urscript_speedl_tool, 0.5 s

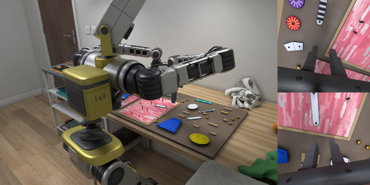R 174 485 1011, 0 100 0, 30 0 95, 25. L 96 484 1199, 0 100 -1, -52 0 -86, 27. Base. Camera 555, -1 40 92, 100 3 0

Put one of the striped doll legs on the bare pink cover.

speedl(in_tool([-0.214, 0.013, 0.002, 0.00, 0.00, -0.69]), a=5) # right
rq_move(190) # right
speedl(in_tool([0.155, -0.044, 0.021, 0.01, -0.01, 0.00]), a=5) # left
rq_move(193) # left
set_base([0.000, 0.000, 0.000])
